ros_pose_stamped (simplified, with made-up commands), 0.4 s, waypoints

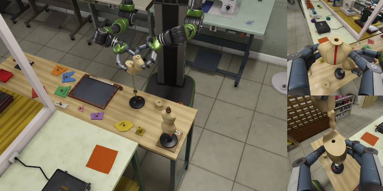R 634 -94 331, 62 60 -51, 70 -71 1, 46, tips 0 -32 145, 12 30 146, -12 32 146. L 683 -17 424, 66 -56 -50, -64 -77 1, 67, tips 0 42 145, 12 -44 147, -12 -41 146. Base. Camera 1595 315 1338, -59 -22 -78, -25 97 -8
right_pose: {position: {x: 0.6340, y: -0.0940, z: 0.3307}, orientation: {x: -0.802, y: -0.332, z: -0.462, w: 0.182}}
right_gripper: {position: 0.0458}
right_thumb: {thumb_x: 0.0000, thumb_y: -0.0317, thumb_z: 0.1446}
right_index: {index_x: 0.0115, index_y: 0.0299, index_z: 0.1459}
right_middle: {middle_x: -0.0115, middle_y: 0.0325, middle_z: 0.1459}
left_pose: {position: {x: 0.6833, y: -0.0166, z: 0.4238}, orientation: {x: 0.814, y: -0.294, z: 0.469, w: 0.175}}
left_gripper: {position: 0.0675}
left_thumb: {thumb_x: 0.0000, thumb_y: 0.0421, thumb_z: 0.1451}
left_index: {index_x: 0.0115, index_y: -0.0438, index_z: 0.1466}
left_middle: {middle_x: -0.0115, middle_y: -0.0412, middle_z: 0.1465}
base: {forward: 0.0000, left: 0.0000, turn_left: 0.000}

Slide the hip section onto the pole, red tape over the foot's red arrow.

right_pose: {position: {x: 0.6340, y: -0.0934, z: 0.3147}, orientation: {x: -0.801, y: -0.334, z: -0.461, w: 0.184}}
right_gripper: {position: 0.0313}
right_thumb: {thumb_x: 0.0000, thumb_y: 0.0008, thumb_z: 0.1333}
right_index: {index_x: 0.0115, index_y: 0.0003, index_z: 0.1351}
right_middle: {middle_x: -0.0115, middle_y: 0.0040, middle_z: 0.1371}
left_pose: {position: {x: 0.6832, y: -0.0164, z: 0.4239}, orientation: {x: 0.814, y: -0.294, z: 0.470, w: 0.175}}
left_gripper: {position: 0.0525}
left_thumb: {thumb_x: 0.0000, thumb_y: 0.0241, thumb_z: 0.1424}
left_index: {index_x: 0.0115, index_y: -0.0285, index_z: 0.1455}
left_middle: {middle_x: -0.0115, middle_y: -0.0258, middle_z: 0.1445}
base: {forward: -0.0001, left: -0.0001, turn_left: 0.000}
